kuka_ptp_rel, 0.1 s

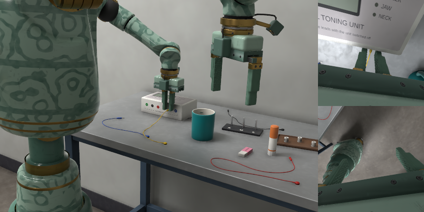R joints 3 117 -18 125 -96 71 -172, 311 -433 1092, 0 0 -100, 0 -100 0, 110. L joints 78 28 -113 69 -111 68 -125, 507 212 851, -1 0 -100, 48 -88 -1, 18. Torso joints 423. Base. Camera -183 -1068 1296, 43 85 -29, 89 -45 2

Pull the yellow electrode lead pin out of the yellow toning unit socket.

L: PTP_REL {A1 0.00, A2 -0.03, A3 0.00, A4 -0.05, A5 0.02, A6 0.01, A7 -0.02}
